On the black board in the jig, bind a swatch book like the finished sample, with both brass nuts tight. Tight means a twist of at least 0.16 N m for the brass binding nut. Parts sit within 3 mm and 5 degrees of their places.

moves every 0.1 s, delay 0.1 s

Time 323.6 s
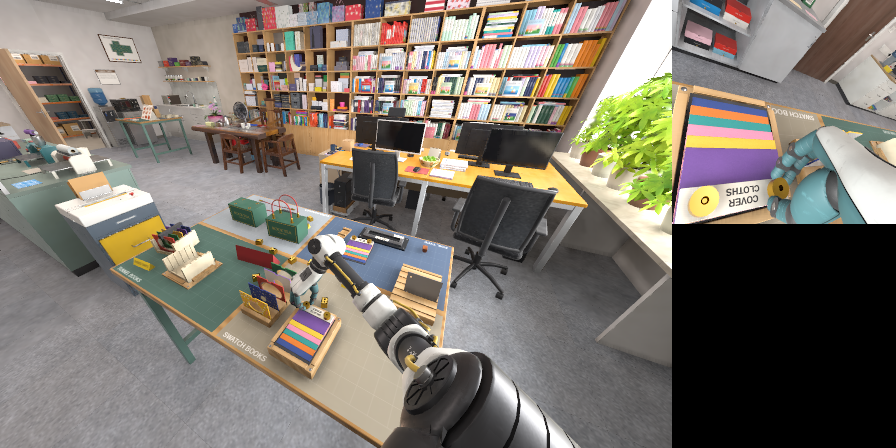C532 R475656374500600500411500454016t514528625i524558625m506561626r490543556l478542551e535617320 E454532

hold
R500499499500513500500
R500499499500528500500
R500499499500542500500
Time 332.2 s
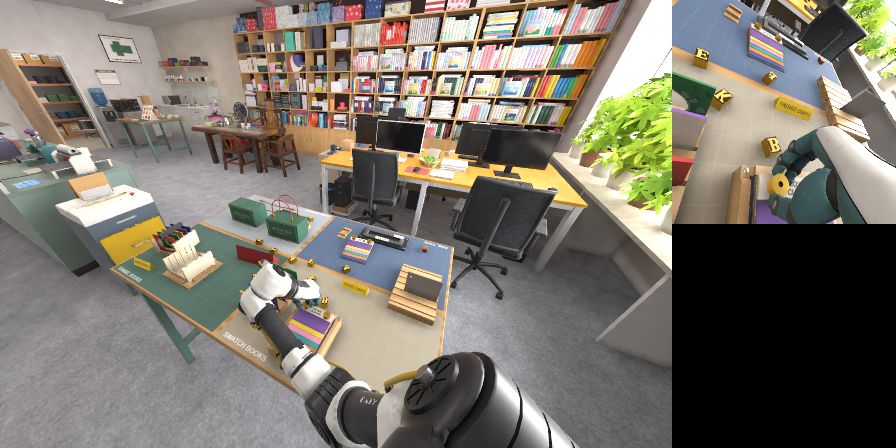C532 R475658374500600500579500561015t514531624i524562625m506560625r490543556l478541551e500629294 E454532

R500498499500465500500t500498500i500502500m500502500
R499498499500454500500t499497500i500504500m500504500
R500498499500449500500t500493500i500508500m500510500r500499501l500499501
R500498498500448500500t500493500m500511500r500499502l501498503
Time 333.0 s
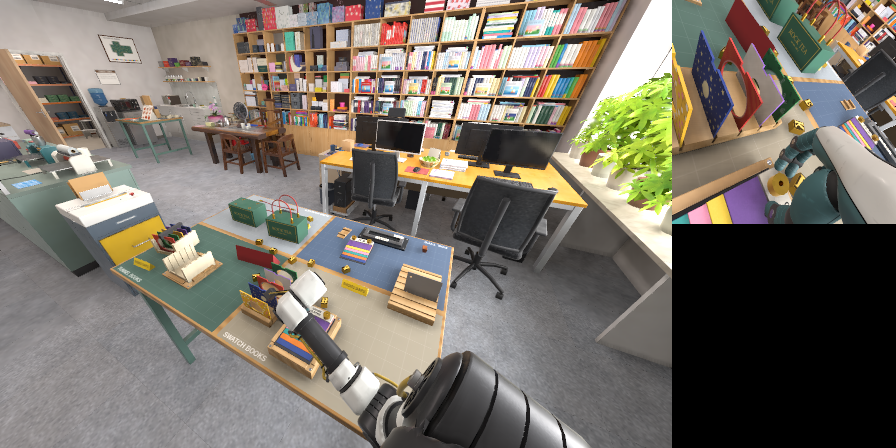C532 R475657374500600501466500594034t515522624i524571625m506571625r490541561l479539556e533634293 E454532

R500499499499448500500
R500499499499447501500r500500502l500500502
R500499499499448501500r500500502
R500499500499448501500r500500502l500500502
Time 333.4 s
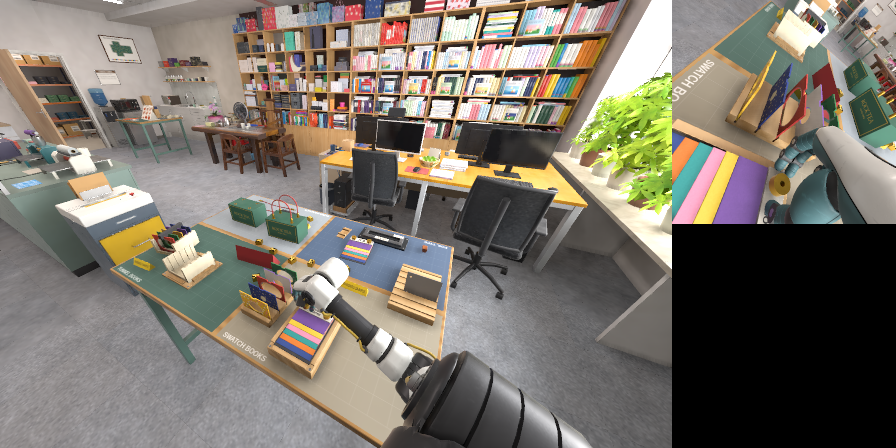C532 R475657374501600500412501547033t515523624i524571625m506571625r490541563l478539558e548624307 E454532

R500499500500447500500r500500502
R500498500500449500500
R499498499499455500500t499499500
R499498499499464501500
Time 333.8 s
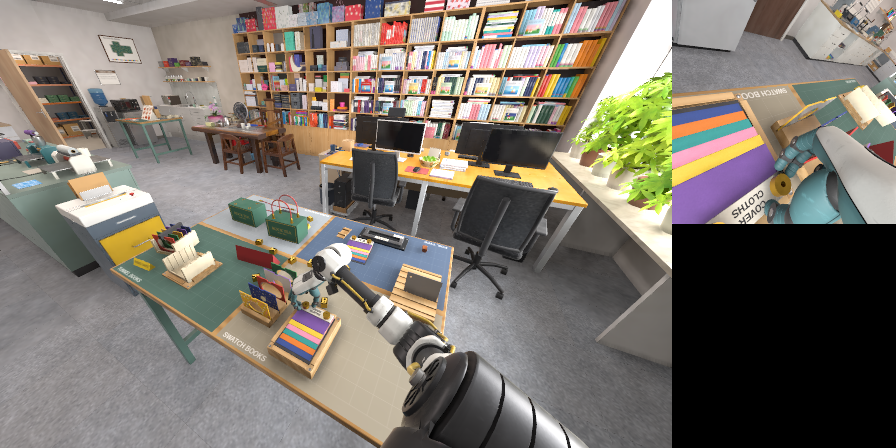C532 R475657374501600501401501486033t515523624i524571625m506571625r490541565l478539560e543619316 E454532

R499498499499479501500
hold
hold
hold
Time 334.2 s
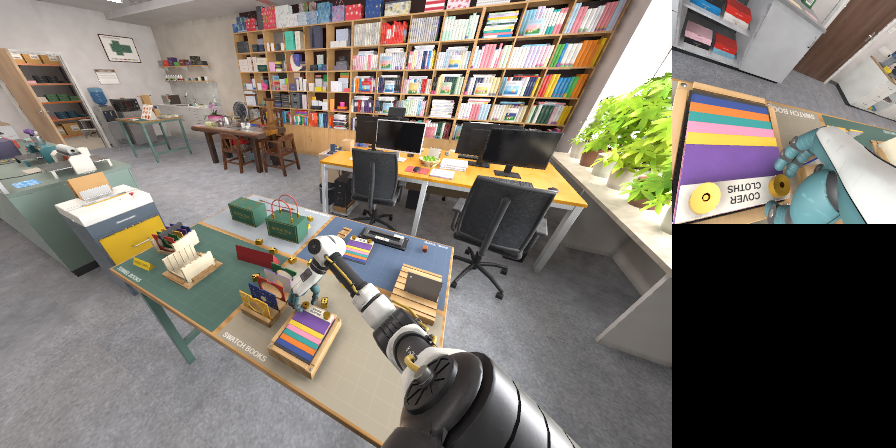C532 R475657374499600500411499454034t515522624i524571625m506571625r490541565l478539560e535616320 E454532

hold
Rt500505500i500496500m500496500
hold
Rt500505500i500496500m500496500
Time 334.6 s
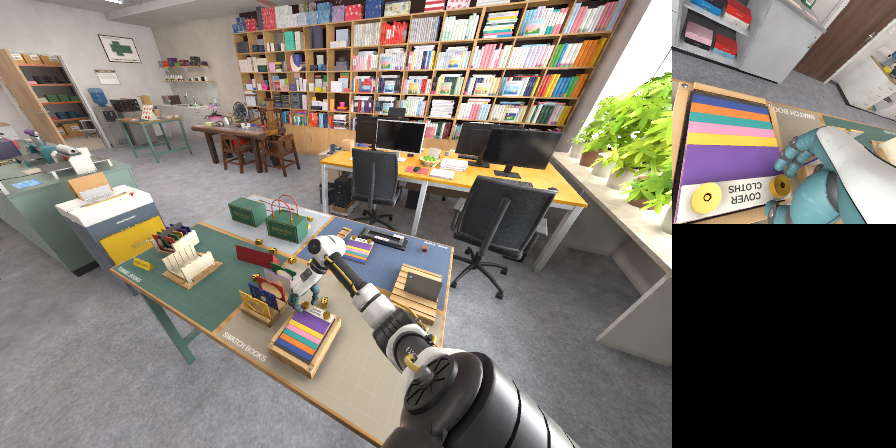C532 R475657374499600500411499454029t515525624i524569625m506569625r490541565l478539560e535616320 E454532

Rt500504500i500496500m500496500
R500498498t500504500i500496500m500496500
Rt500504500i500495500m500496500
Rt500499500i500495500m500496500
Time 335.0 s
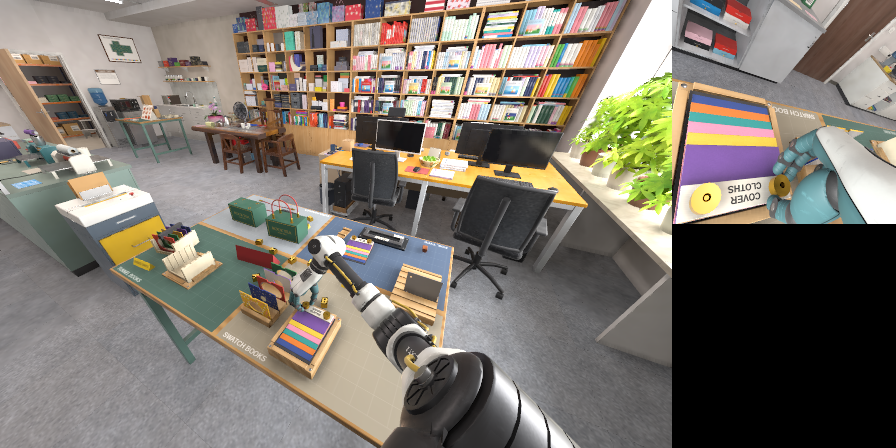C532 R475657374499600500411499454020t515529625i524564625m506564625r490541565l478539560e535616320 E454532

Ri500495500m500499500
Rt500503499i500499500
Rt501509498i499498499m500498499l501500499
Rt501512497i499496498m500496498r500500497l501500497
Rt501509498i499496499m500497499
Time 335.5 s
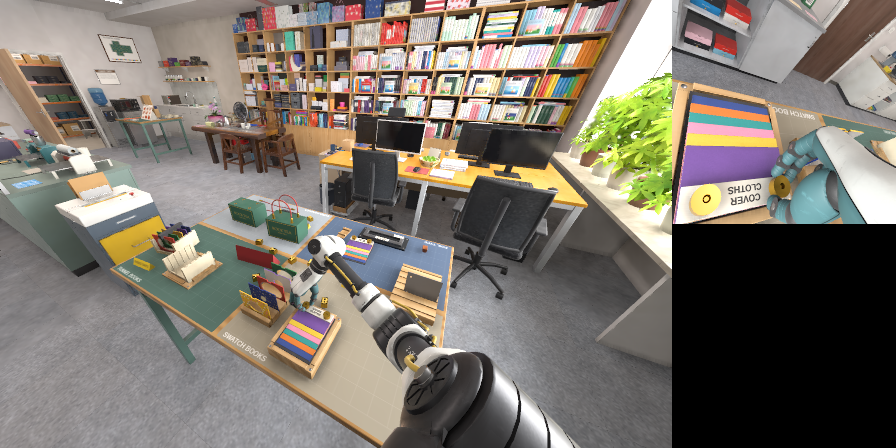C532 R475657374499600500411499454017t515530624i524561625m506563625r490541565l479539559e535616320 E454532

R500498499500502500500t500508498i499496499r500500497l501500497
R500498499500514499500r500500497l501501497
R500499499500528499500
R500499499501541500500m500496498r500500497l500500498
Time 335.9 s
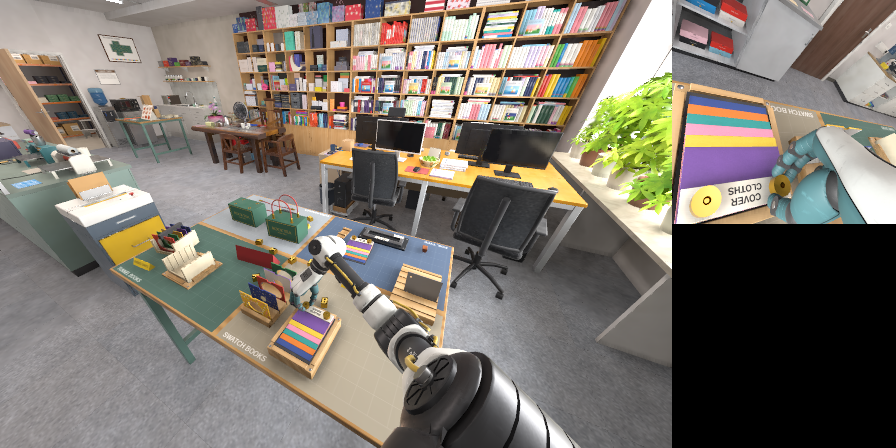C532 R475657374500600500408500460017t515530624i524561625m506563625r490541561l479539555e537617319 E454532

R501499499501549500500t501509498l500500498
R500499499501552500500t502510497i499495498m500495498r500501497l500500498
R500499500500553500500m500493498l500501498
R500499500500553500500i499494498
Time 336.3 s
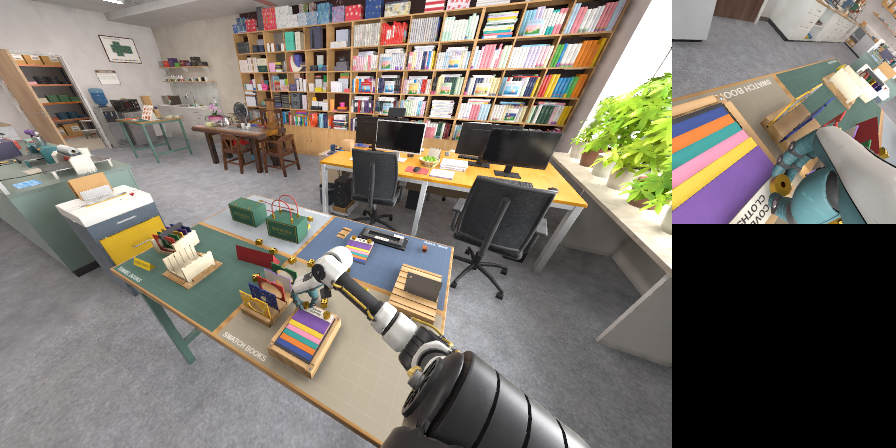C532 R475657374500600500403500523016t514532624i524561625m506564625r490541558l479540553e548622310 E454532

R500498500500554500500t501509498r499501499l500501499
R500498499501555500500r499501499l500501499
R500498500501556499500
R500499500500557499500
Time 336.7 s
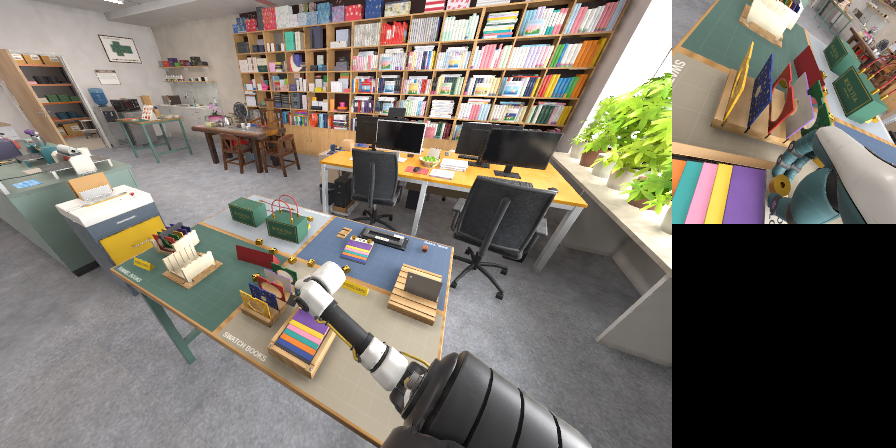C532 R475657374499600500452500588016t515531624i524561625m507563625r490542556l478541551e533634293 E454532

R501499500500558499500
R501498499500559499500
R501498499500558498500
R501498499500555498500
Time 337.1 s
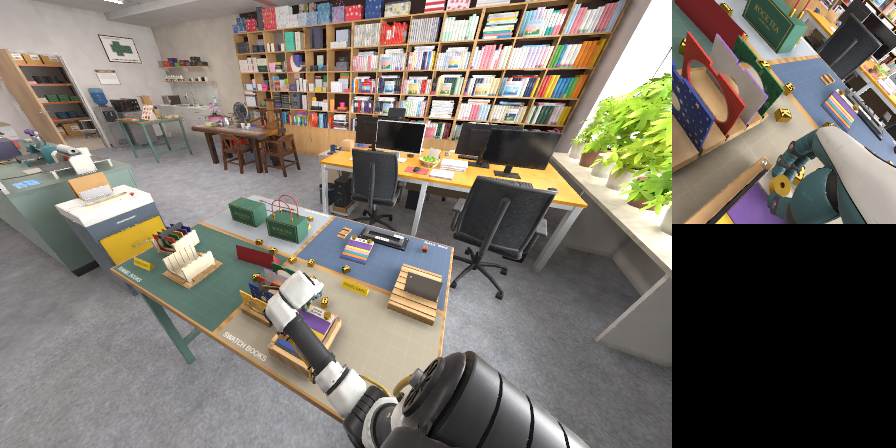C532 R475657374499600499531501595016t515531624i524561625m507563625r490542556l478541551e510634289 E454532

R501498499501547499500
R501498498501534499500
R501498498500518500500
R501498498500506500500
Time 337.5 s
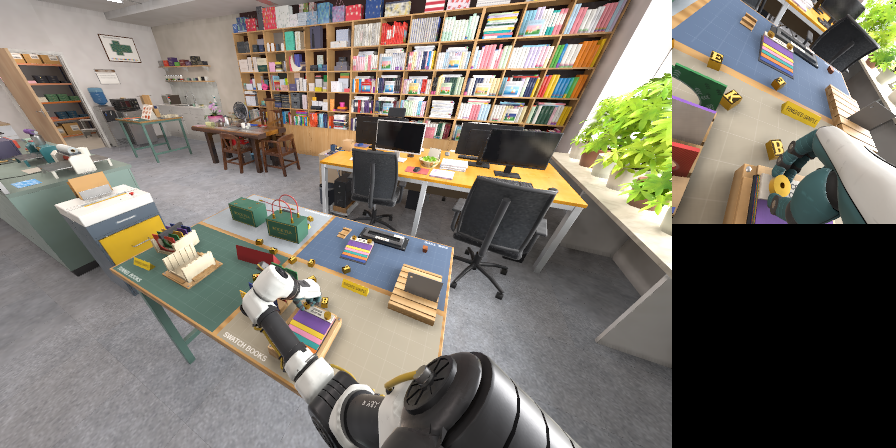C532 R476657374500600500576500565016t515531624i524560625m507562625r490542556l478541551e501629293 E454532

hold
hold
R500498498500490500500t500507498i500498499m499497498
R500498498500479500500t500501500i500499500m500499500
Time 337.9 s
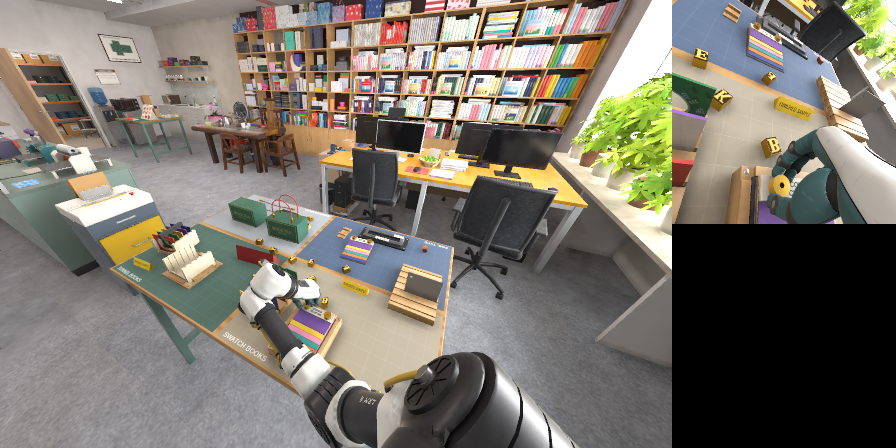C532 R476657374500600500580500560016t516530624i524560625m507562625r490542556l478541551e500628294 E454532

R501498499500465500500t500498500i500501500m500502500
R501498499500454500500t499496500i500503500m501504500
R501498499500448501500t499492500i500508500m500508500r500499501l500499501
R500498499501446501500t499493500i499509500r500499504l501498503
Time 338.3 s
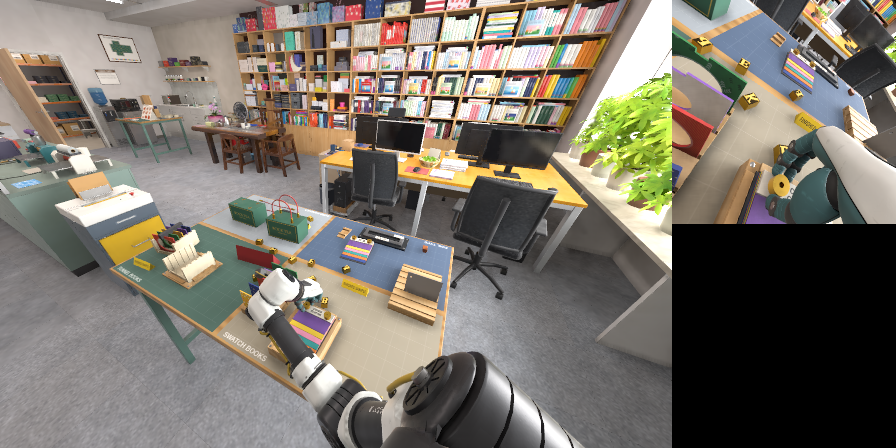C532 R476658374501600499548500588021t516528625i524563625m507564625r490542556l478541551e508633290 E454532

R499498499501446501500t499496500i499506500l501498505
R499498499501445500500i500502500r500499507
R499497499501446501500t500501500
R498497499500446501500r500499504l500500502
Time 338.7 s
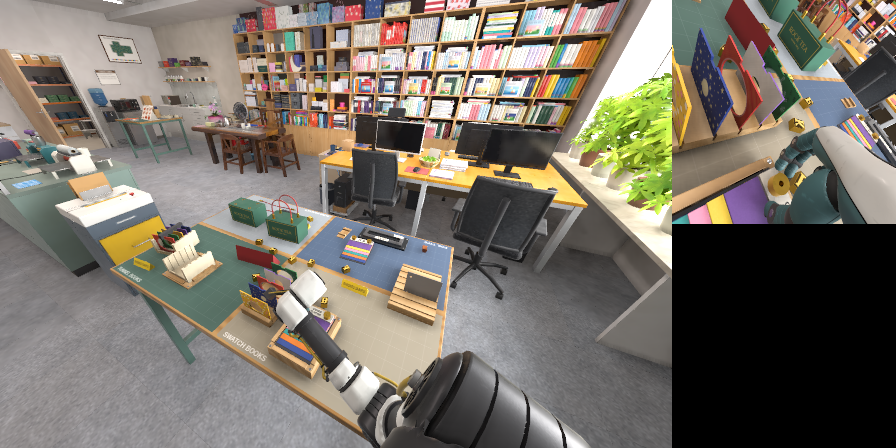C532 R476658375501600500476501597035t515522625i523571625m507571625r490541561l479539555e528635291 E454532

R499497499500446501500r500500502
R499497499500446501500t494502499l500500502
R499497499500446501500t490501500
R498497498500445501500t479500500l500500502
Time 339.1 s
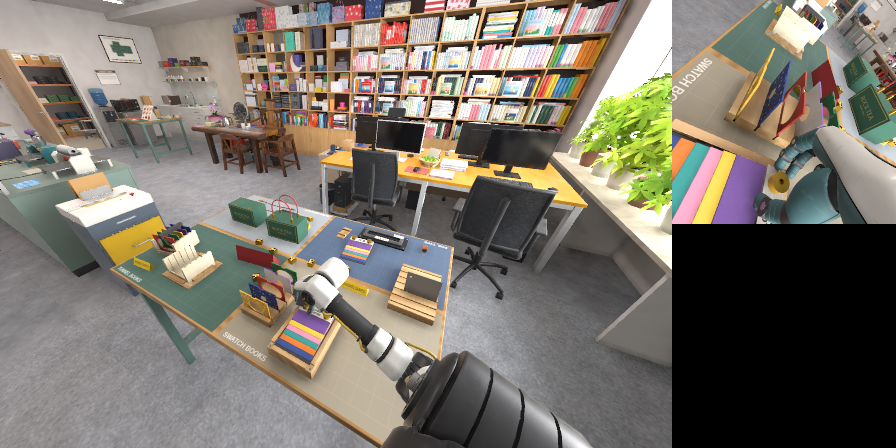C532 R475658375501600500413501549032t535524623i524572625m503570625r490540566l478539558e548624307 E454532

R497498496500444502500t476499500m504502500
R497498494500446501500i500496499
R499498497500454501500t495499500m502502501
R499498499499464501500t503499501i500499500m501502501l501500500
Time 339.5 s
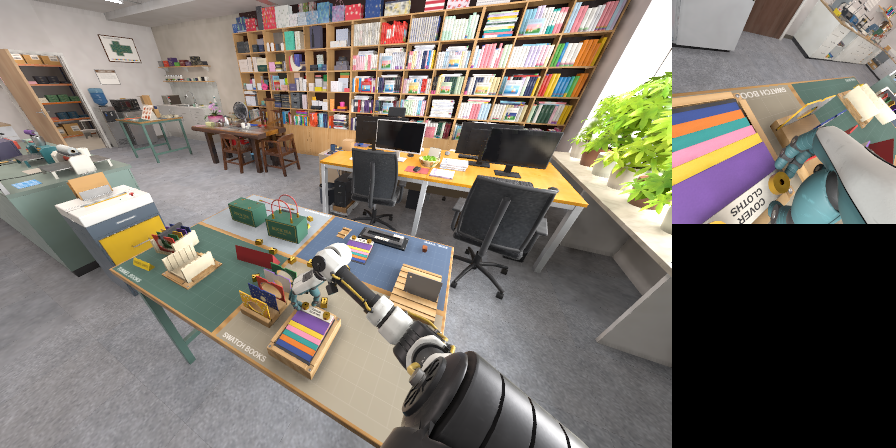C532 R475658374501600501402501478032t510524623i524571625m507570625r490540566l478539559e540618318 E454532

R499498500499479501500t505499501
R500498499500491500500t505500500
Rm499501500
Rt501500500
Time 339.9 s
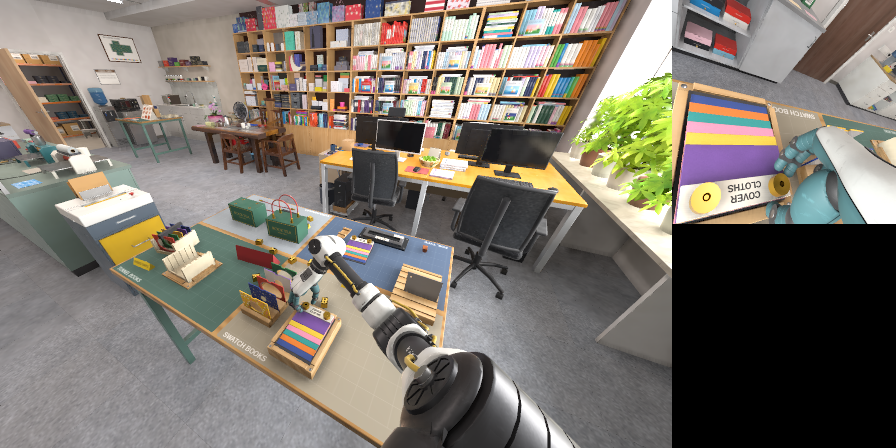C532 R475657374500600500411500454034t514523624i524571625m508571625r490540566l479539559e535616320 E454532

hold
Rt500504500i500495500m499495500
hold
Rt500505500i500495500m500495500
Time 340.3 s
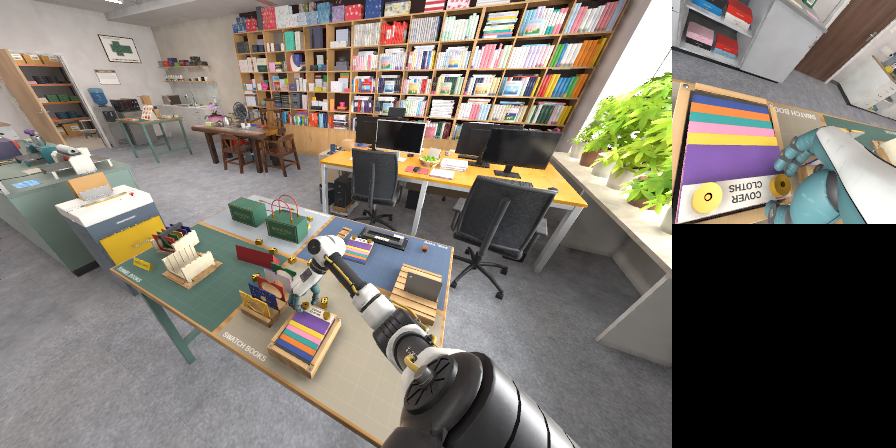C532 R475657374500600500411500454032t515523624i524569625m506571625r490540566l479539559e535616320 E454532

Rt500504500i500495500m500495500
Rt500504500i500495500m500495500
Rt500504500i500495500m500495500
Rt500504500i499500500m500500499
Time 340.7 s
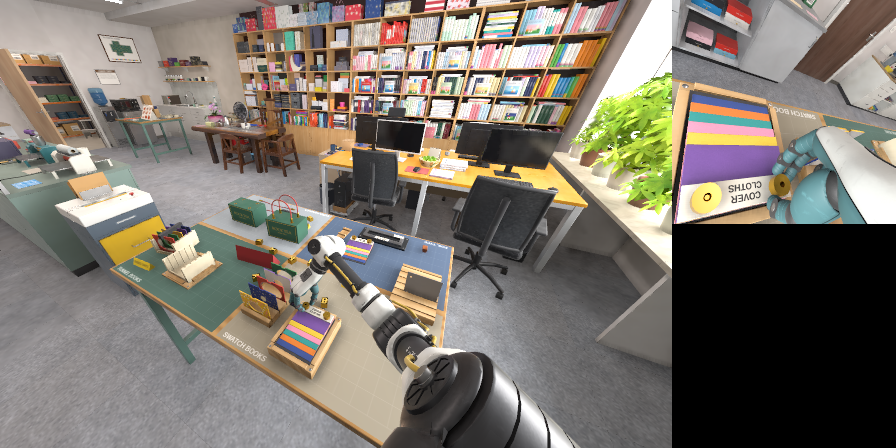C532 R475657374500600500411500454019t515529624i524563626m506564626r490540566l479539559e535616320 E454532

Rt500502499i499498499m500498499
Rt501506498i499496498m500496498r500500499l500500499
Rt501509497i499493498m500494498r500500497l500500497
R500498499500508500500t501510497l501500497
R500498499500521500500r500500497
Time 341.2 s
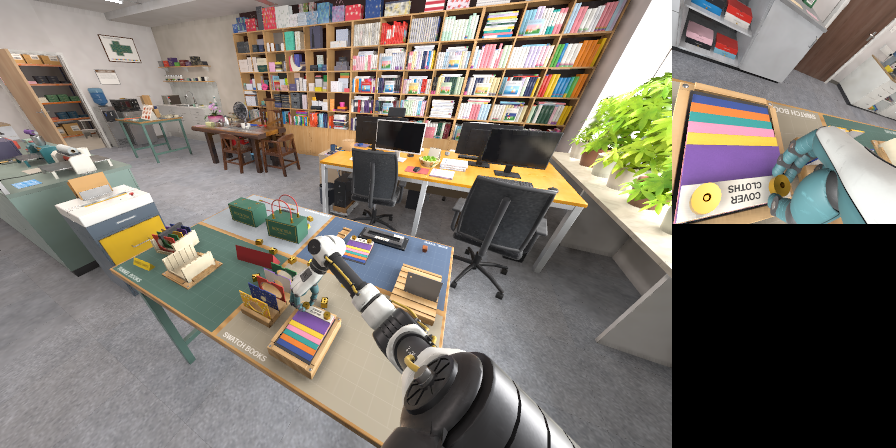C532 R475657374500600500411500455016t515531624i524561625m506562625r490540564l479539557e536617320 E454532

R500498499500534500500r500500497l501501498
R500498499501545500500l500500498
R500498499501551500500r500500497l500500498
R500499499500553500500m500495498l500500498
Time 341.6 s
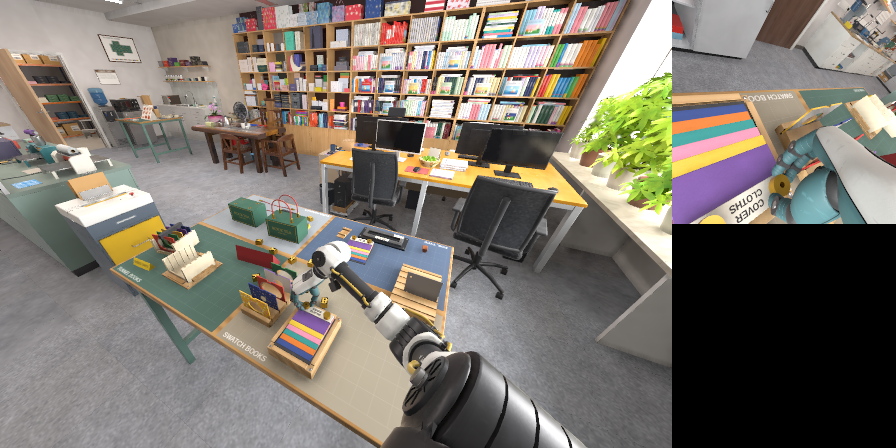C532 R475657374500600500400500495016t515531624i524561625m506563625r490540561l479540555e545619314 E454532

R499499499500554500500r500501497l500501498
R500498499500554500500
R500498499501554500500
R500498499501554499500r500501499l500501499
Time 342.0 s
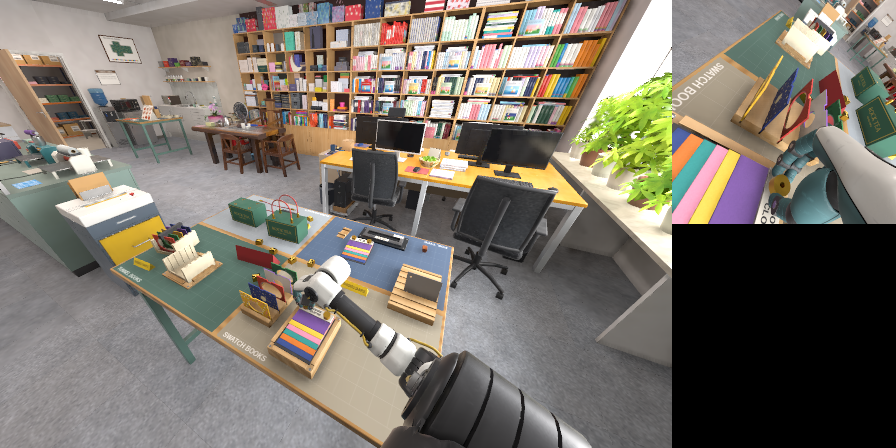C532 R475657374499600499430500571016t514531624i524562625m506563625r490541558l479540552e541631297 E454532

R500498500500556499500
R500499500500558499500
R500499500500558499500r499501499l500501499
R500498499500558499500
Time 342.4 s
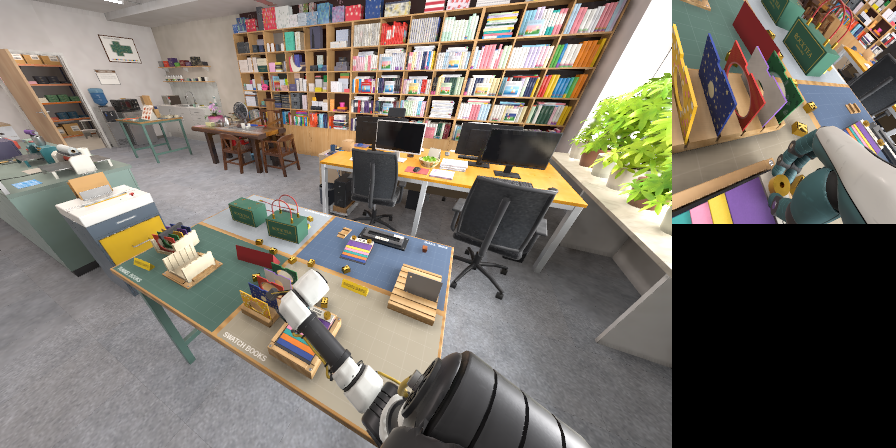C532 R475657374499600500491500600016t515531624i524561625m506562625r490542557l478541552e524635289 E454532

R501498499500558499500
R501498499500552499500
R500498499500542499500
R500498499500525499500
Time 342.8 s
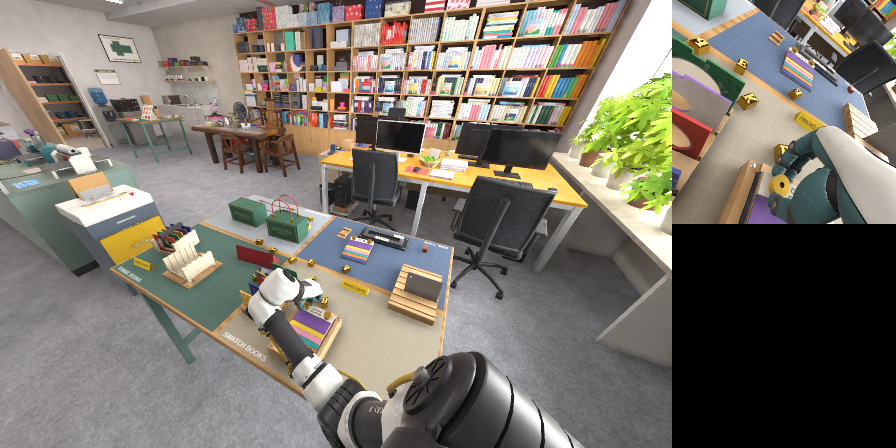C532 R476658374499600500569500572016t515531624i524561625m506562625r490542556l478542551e502630293 E454532

R501497498500511500500
hold
R501498499500500500500
R500498499
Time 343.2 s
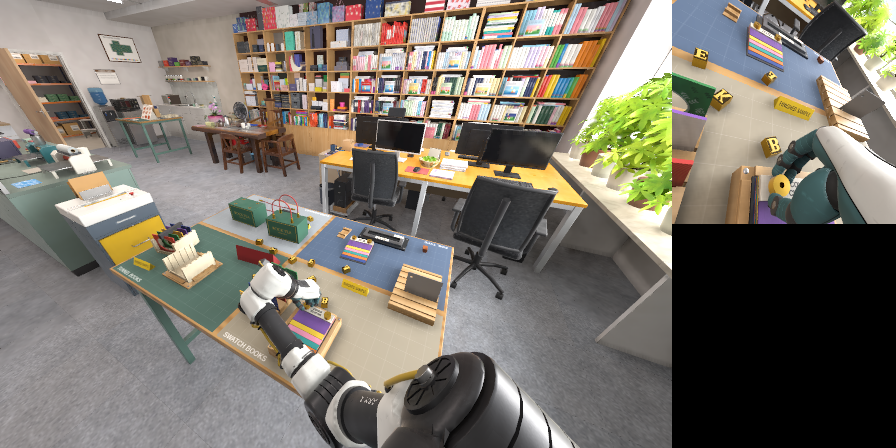C532 R476657374500600500580500560016t515531624i524561625m506562625r490542556l478542551e500628294 E454532

hold
hold
R500498499500490500500t501506498i499497499m500498499
R500498499500479500500t500501500i500499500m500499500
R500498498500465500500t500498500i500502500m500502500
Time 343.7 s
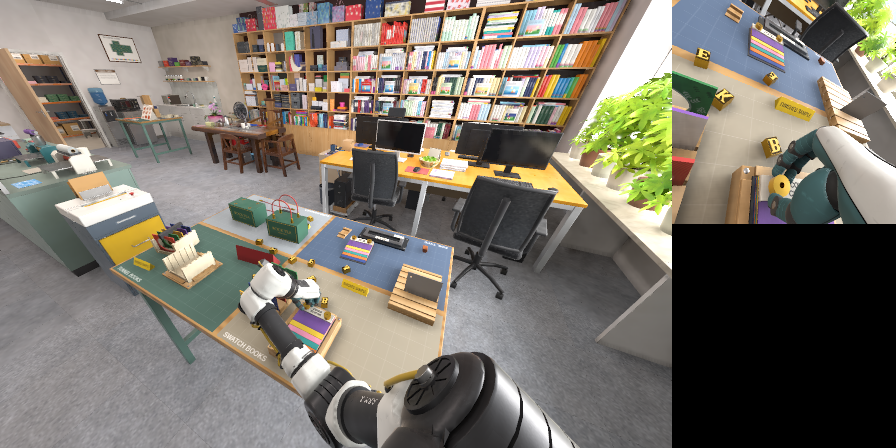C532 R475658374500600500577500564016t515530624i524561625m506562625r490542556l478542551e501629294 E454532

R500498498500455500500t499496500i500504500m500504500
R501498499501449500500t499493500i500509500m500508500r500499501l500499501
R500498499501448501500m500507500r501497503l500500503
R500498499500448501500t500497500r500499506l500499504
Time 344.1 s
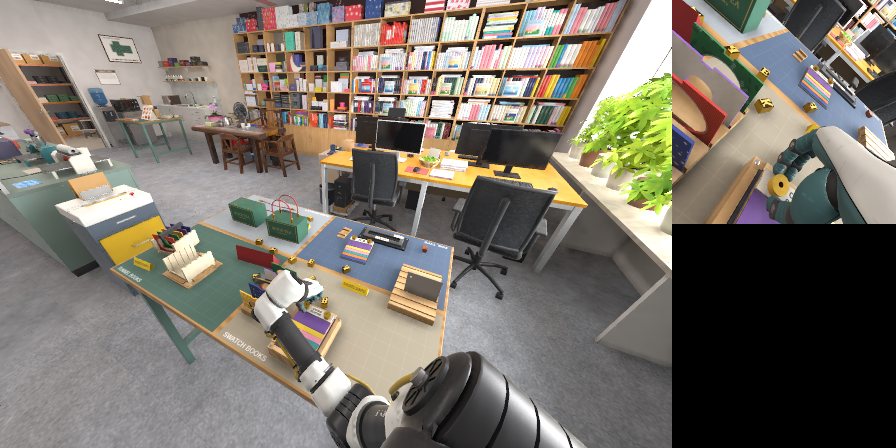C532 R475657374500600500530500596026t515526624i524566625m506567625r490542556l478542551e513634289 E454532

R500498499500448500500i500501500r500499505l501498506
R500499499500447500500
R499499499500447501500r500500502l500500502
R499498498500447501500r500500502l500500502
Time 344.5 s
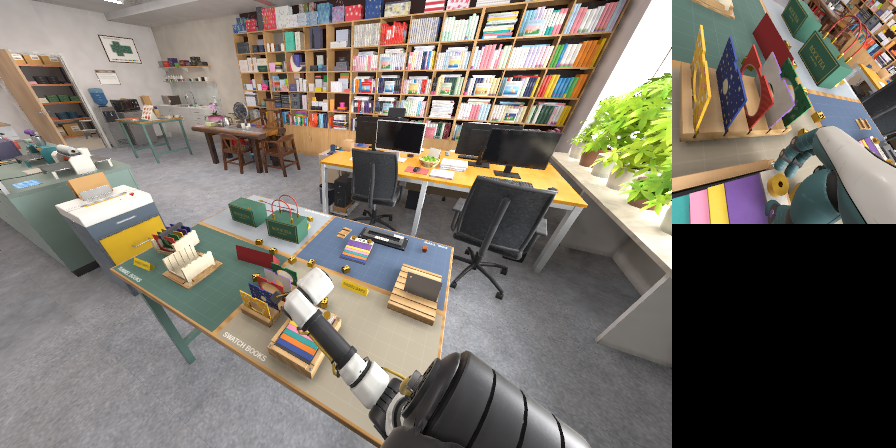C532 R475658374501600500450500586033t515523624i524571626m506571625r490540563l478540558e539632296 E454532

R500498499500447500500r500500502
R500499499499448500500r500500502
R499498500499448501500r500500502l501499501
R499498500499448501500
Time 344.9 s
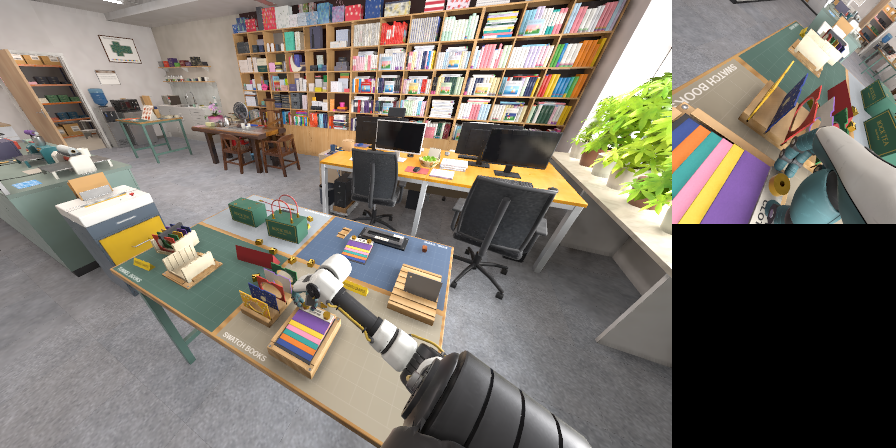C532 R475658374501600501408501539033t515523624i524571626m506571625r490540565l478540559e548624307 E454532

R500498500499448500500
R500498500499455500500
R499498499499464501500
R499498498500480501500
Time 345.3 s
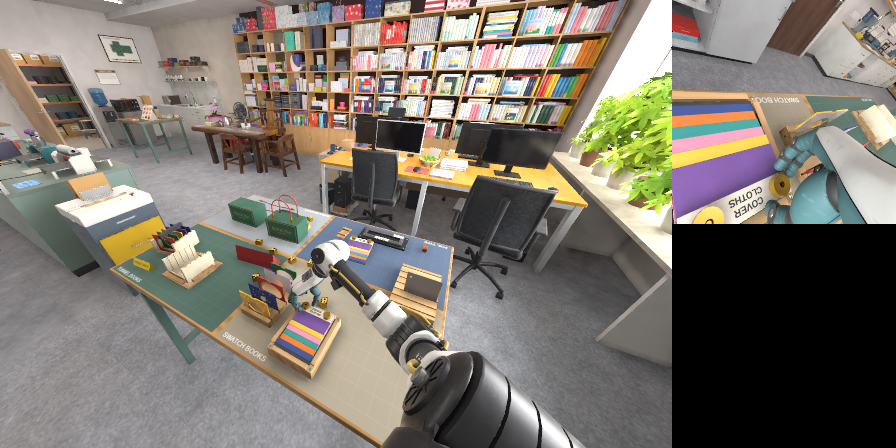C532 R475658374500600500406500465033t515523624i524571626m506571625r490540566l479539560e537617319 E454532

R500497498500492500500
R501498498
hold
hold
